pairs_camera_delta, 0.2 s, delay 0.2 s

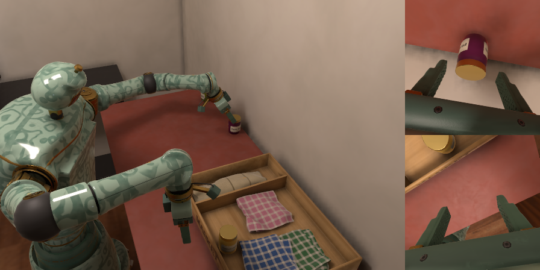R -45 241 883, 8 81 58, 9 58 -81, 74. L 120 -87 1471, 50 59 64, -31 -57 77, 78. Base. Camera 906, -1 -80 -60

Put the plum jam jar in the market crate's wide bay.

R: position x=+0 y=+0 z=+0 | L: position x=+15 y=+18 z=+19 rotation rx=+0.1 ry=+0.1 rz=-0.4 | base forward=+0 left=+0 turn_left=+0.0
